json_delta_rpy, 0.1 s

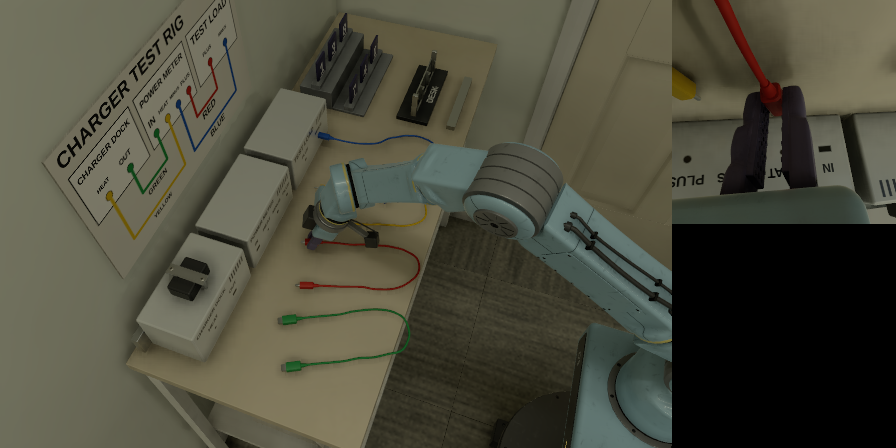R 716 -76 28, 39 14 -91, -32 95 0, 11. Camera 427 465 967, 23 -52 -82, -93 -36 -3

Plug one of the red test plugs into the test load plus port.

{"arm": {"position": {"x": 4.8, "y": -16.7, "z": 9.1}, "rotation": {"roll": -0.5, "pitch": 0.1, "yaw": -1.5}, "grip": 0.00}}
